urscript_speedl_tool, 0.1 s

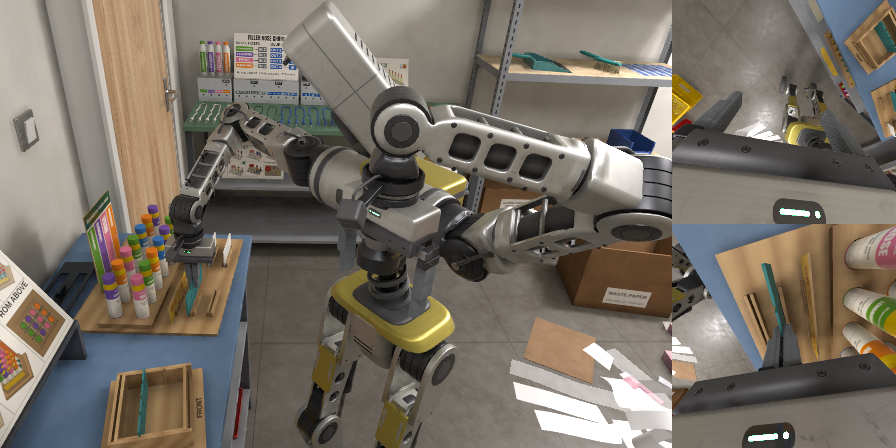R -319 782 1033, 0 100 0, -100 0 -1, 2. L 76 372 508, 0 100 0, -67 0 74, 110. Base. Camera 865, 3 50 87, 100 -6 0

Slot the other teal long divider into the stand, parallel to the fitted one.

speedl(in_tool([0.033, -0.021, -0.120, 0.00, 0.00, 0.00]), a=5) # right
rq_move(255) # right
speedl(in_tool([0.000, 0.000, 0.000, 0.00, 0.00, 0.00]), a=5) # left
rq_move(0) # left
set_base([0.000, 0.000, 0.00])
